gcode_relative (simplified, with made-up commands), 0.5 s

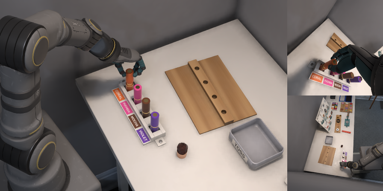R 420 127 87, 0 0 -100, 91 -41 0, 16, tips 13 25 104, 20 54 105, 5 53 105. Base. Camera -61 -569 1107, 36 48 -80, 80 -60 1

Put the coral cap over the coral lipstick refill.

G91 G1 X-0.2 Y0.8 Z-3.8 A0.0 B0.0 C0.0 S0.8
